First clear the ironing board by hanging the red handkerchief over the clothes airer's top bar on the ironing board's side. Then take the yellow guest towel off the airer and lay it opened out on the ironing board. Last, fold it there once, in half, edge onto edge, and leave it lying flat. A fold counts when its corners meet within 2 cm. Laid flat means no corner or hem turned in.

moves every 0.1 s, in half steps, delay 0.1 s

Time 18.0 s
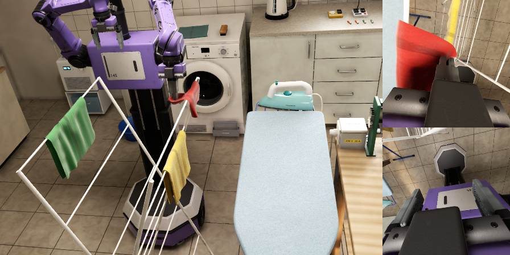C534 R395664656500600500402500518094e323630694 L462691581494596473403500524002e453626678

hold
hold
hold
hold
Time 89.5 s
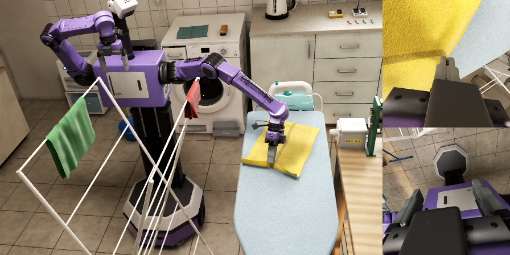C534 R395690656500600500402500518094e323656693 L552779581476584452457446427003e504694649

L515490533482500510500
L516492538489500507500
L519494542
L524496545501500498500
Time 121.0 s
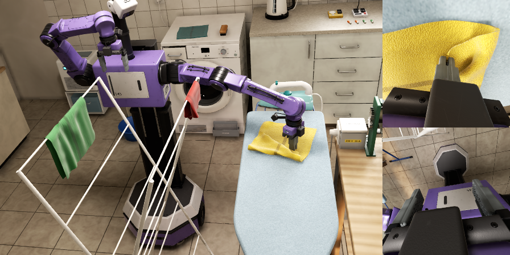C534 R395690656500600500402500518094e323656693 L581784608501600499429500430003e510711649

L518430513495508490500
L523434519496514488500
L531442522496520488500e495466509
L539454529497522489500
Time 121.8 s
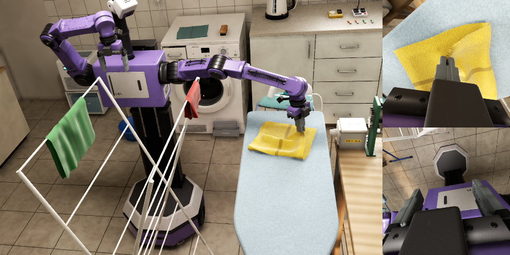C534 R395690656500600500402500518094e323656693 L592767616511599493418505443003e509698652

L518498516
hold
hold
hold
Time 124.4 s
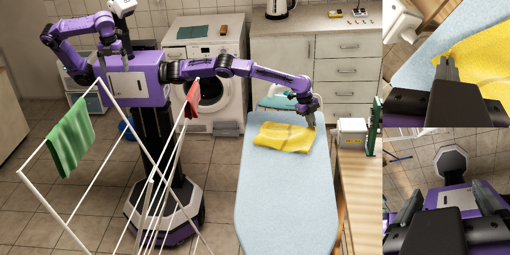C534 R395690656500600500402500518094e323656693 L608776634525596490411518457003e516701660

L519538533502506497500
L515534528502504497500
L509522520
hold
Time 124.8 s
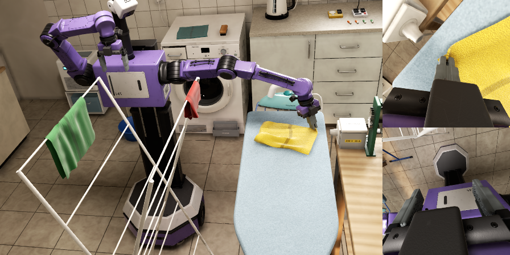C534 R395690656500600500402500518094e323656693 L611782639526596490410520460003e519704662

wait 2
L500500500
hold
L500502500500500500519
hold
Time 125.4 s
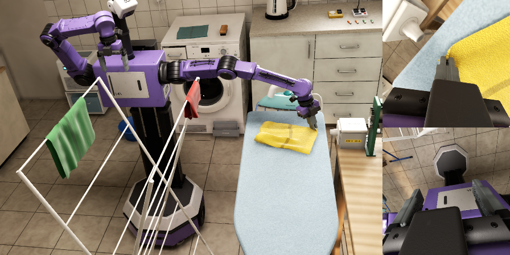C534 R395690656500600500402500518094e323656693 L612783640526596490410521460003e519705662

L502502501
L503500502
hold
L507498504
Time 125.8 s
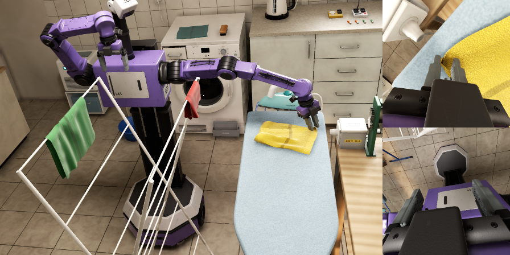C534 R395690656500600500402500518094e323656693 L612783640526596490410520460022e519705663

L510496506
L511480509
L504458512e494484499
L494428510
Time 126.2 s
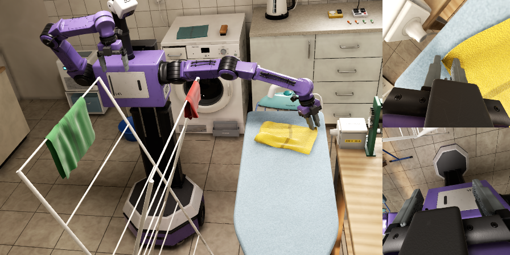C534 R395690656500600500402500518094e323656693 L613783641526596490410520460022e520706664

L484406511500500500507
L461416509498484503500
L436452512494458510504
L414492513490436517500
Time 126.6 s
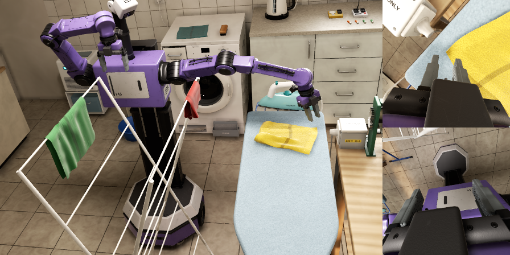C534 R395690656500600500402500518094e323656693 L611770643526596490411520459029e516698662

L406512512487424520500
L401518512487420520500e439460458
L400518514490418520500
L397518514491416518500
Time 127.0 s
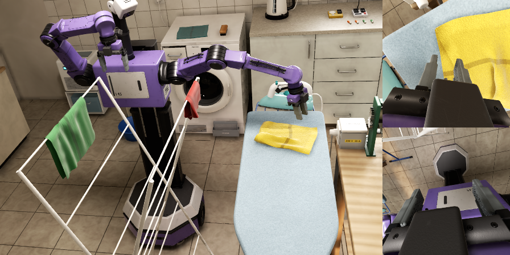C534 R395690656500600500402500518094e323656693 L597769645520598492432508427033e507688657

L398518513493416519500
L398518513494416517500
L398518513496418518500
L398520513497418517500
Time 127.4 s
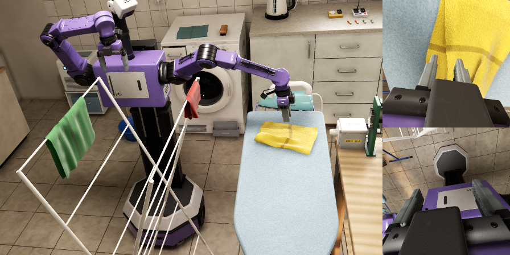C534 R395690656500600500402500518094e323656693 L580772647513599496474499404033e496683651

L398518513498418518500e442488472
L398518513499416516500e442492472
L398518513501416517500e443494474
L418516511502434513500
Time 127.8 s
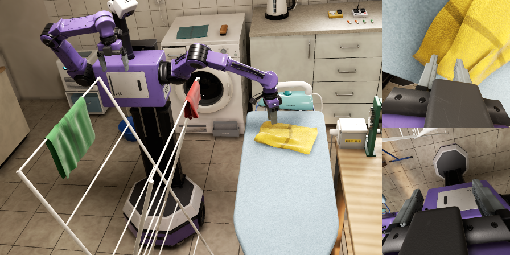C534 R395690656500600500402500518094e323656693 L563774649506600498521497402033e486680646

L451510507502460508500
hold
hold
hold
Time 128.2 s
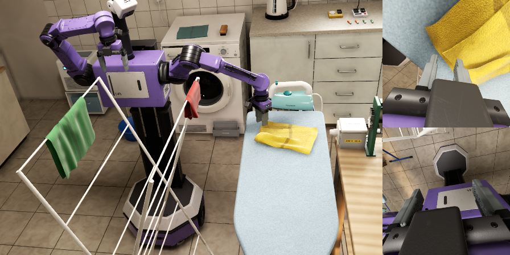C534 R395690656500600500402500518094e323656693 L553776650501600500549499413033e480679644

L500502500500504500500
L501506498500528500500
L502512497500554500500
L503516495500574500500
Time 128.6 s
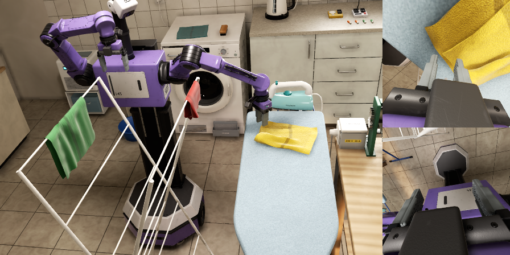C534 R395690656500600500402500518094e323656693 L553777650501600500546500411033e481679644

L505518496500582500500e516500508
L505518496500584500500e515502507
L504518498500580500500
L501512498500556500500
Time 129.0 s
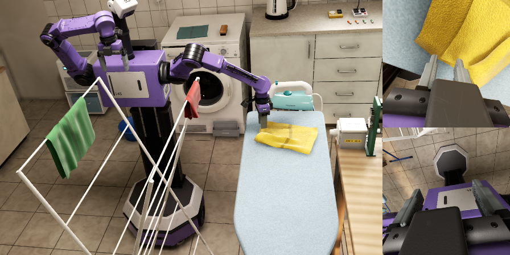C534 R395690656500600500402500518094e323656693 L554780650500600500503500400033e483679646

L500506500500530500500
hold
L500500500
hold
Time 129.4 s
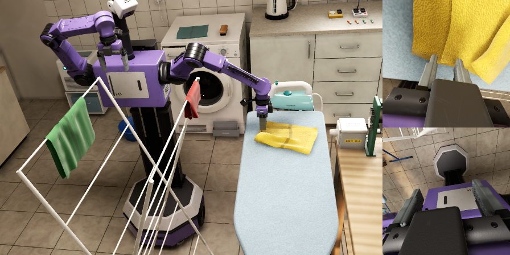C534 R395690656500600500402500518094e323656693 L554781649500600500478500402033e485679647

L498502499
L500510500
L500518500
L500526500
L500528500500500500492
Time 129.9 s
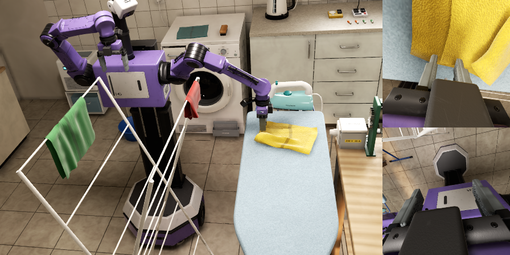C534 R395690656500600500402500518094e323656693 L554782649500600500478500402033e485679646

L500520500
L503510499500500500492
hold
L503504502500500500491
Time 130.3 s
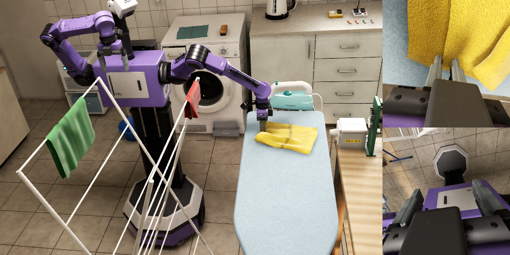C534 R395690656500600500402500518094e323656693 L554786649500600500478500402019e487681646

L502504501
L500504500500500500494
L498504499502500501494
L498506499502500501495
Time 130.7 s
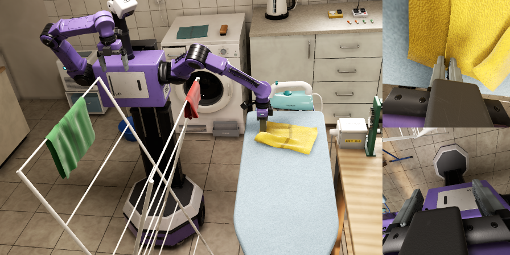C534 R395690656500600500402500518094e323656693 L554785649501600499478499402009e487680646

L497506501502500501495
hold
hold
L500506500
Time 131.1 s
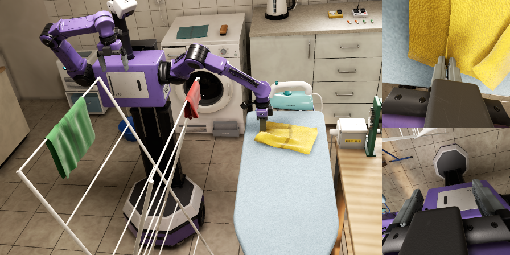C534 R395690656500600500402500518094e323656693 L554785649501600500478500402007e486680646

hold
hold
L500506500
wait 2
L504490505
L507474507500502500500
L512462515500504500500
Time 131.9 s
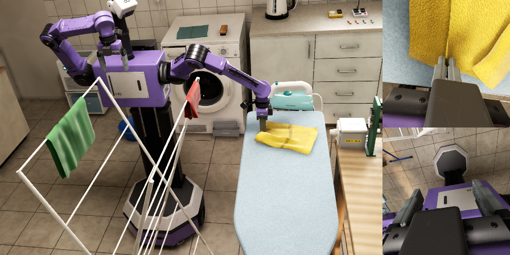C534 R395690656500600500402500518094e323656693 L554784649500600500478500402005e486680646

L516458524500506500500
L518460535500508500500e504488512
L519468542500508500500
L517484548500510500490
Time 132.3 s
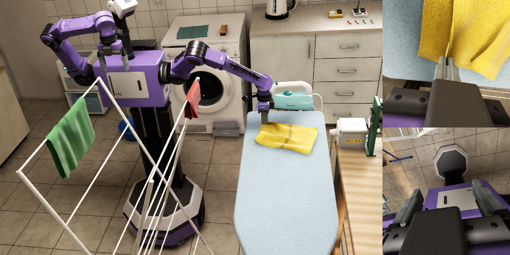C534 R395690656500600500402500518094e323656693 L557777655500600500474500403003e486677649

L515502552500510500500
L512518552500512500500
L507528549500510500500
L505522534
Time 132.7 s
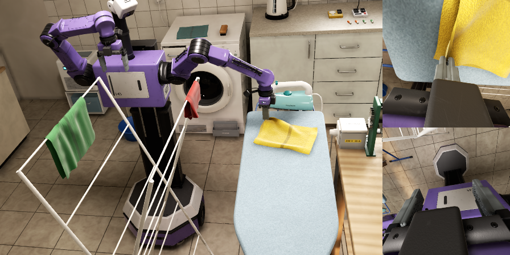C534 R395690656500600500402500518094e323656693 L559778662500600499469500405003e489676651

L501512517
hold
hold
L497508501
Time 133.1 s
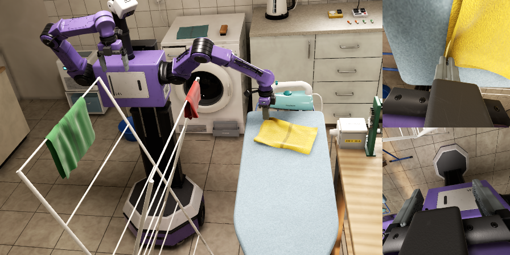C534 R395690656500600500402500518094e323656693 L560780665500600499467500406003e492677653

L496518502
L495526504
L497528505500500500519
L497518505
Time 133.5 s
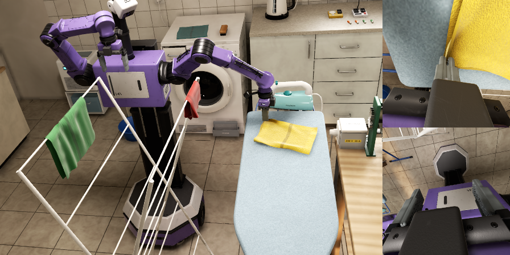C534 R395690656500600500402500518094e323656693 L559783666500600500467500406004e493678653

L500510504
L500502504
L501500506
L502498508
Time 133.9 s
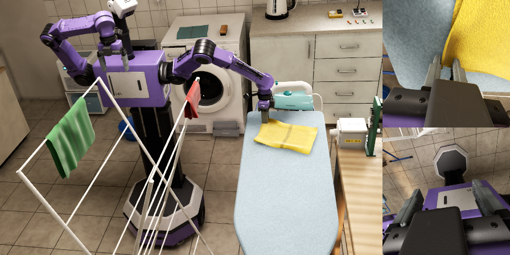C534 R395690656500600500402500518094e323656693 L559785666500600500467500406022e494678653

L503492511
L503470514e488492500
L501442514
L501414510
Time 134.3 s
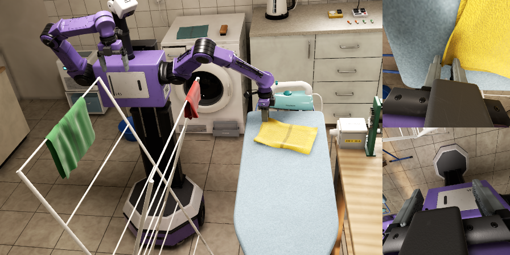C534 R395690656500600500402500518094e323656693 L560782668500600499467500406022e494678653

L498396508500500500503
L483388520
L467388534502500501503e438454513
L455390547e431454516
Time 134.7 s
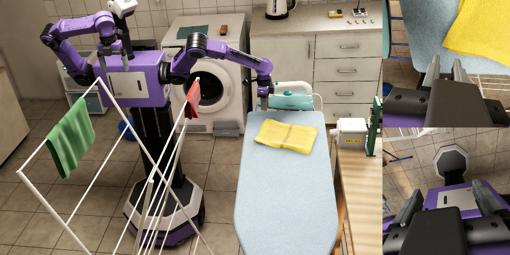C534 R395690656500600500402500518094e323656693 L559765670501600499467500406027e487672655

L450392551502500501503e431458516
L449392553e430460522
L451398549e434466523
L466428536e455478517
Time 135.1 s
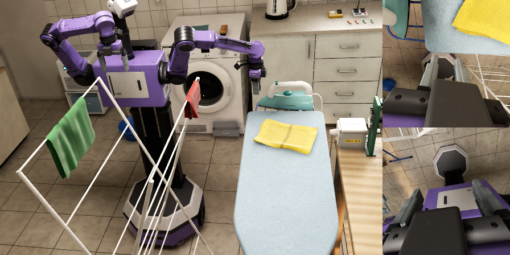C534 R395690656500600500402500518094e323656693 L550747679501600500467500406030e475664658

L481462519e478490510
Le496498502
hold
hold
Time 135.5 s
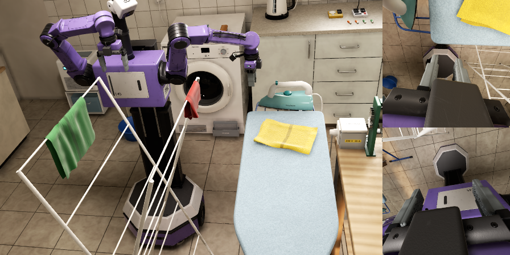C534 R395690656500600500402500518094e323656693 L547740682500600500467500406030e469661660

L518534485496508502497
L537566471493516503496
L551596459491522504500e583522502
L559606454491524504500e589530501
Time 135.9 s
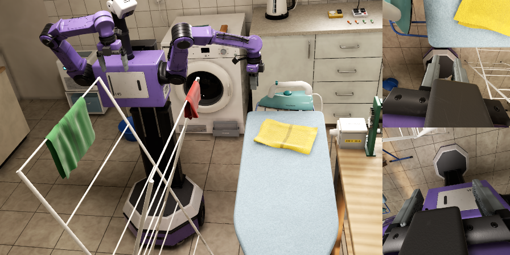C534 R394690656500600500402501518094e323656693 L550746680499600498462498408026e473662661

L558606456491524504500e589538503
L554604458491522504500e589542508
L542598467492518502497e578544506
L531594477493512500500e566542503
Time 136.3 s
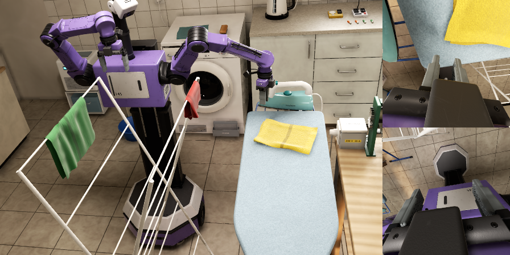C534 R395690656500600500402500518094e323656693 L560764672495600494450492414023e488668661

L518590485
L509580494
L502554497
hold
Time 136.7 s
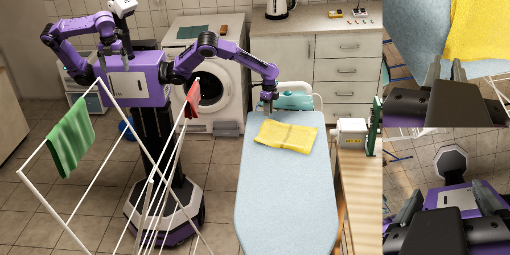C534 R395690656500600500402500518094e323656693 L563779670494599491447490416023e498674662

hold
L499500502
hold
hold
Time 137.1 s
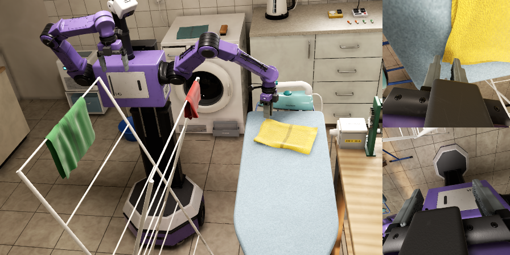C534 R395690656500600500402500518094e323656693 L563780670495599491447490416023e500675661

hold
L500510500
L498522499
L498532499
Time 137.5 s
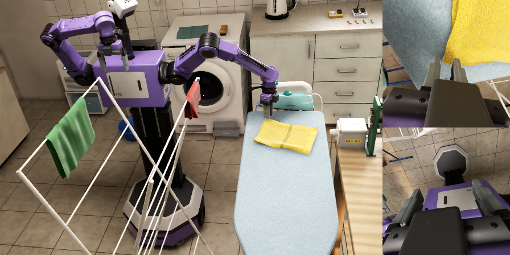C534 R395690656500600500402500518094e323656693 L563781670495599491447490416023e500676662

L500534500500502500495
L502524501
L502512501500500500494
L503502499
